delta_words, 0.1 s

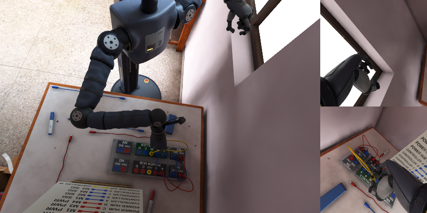R 141 850 145, 11 96 24, 12 22 -97, 3, tips 17 34 106, 20 58 109, 7 46 62, -10 43 56, -22 42 51. L 412 507 545, 31 87 -39, -54 50 67, 12, tips 17 -28 106, 17 -66 108, 6 -43 74, -10 -40 66, -21 -39 60. Base. Camera 1044, 15 92 36, 99 -16 0

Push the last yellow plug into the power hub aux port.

R right 15 up 1 near 57 tipnear 1 cw 5 tipright 12 close 3t503518490i502483488m500500500r500500499l501500500 L right 0 open 1t500500500i500500500m500500500r500500500l500500501 B500500500
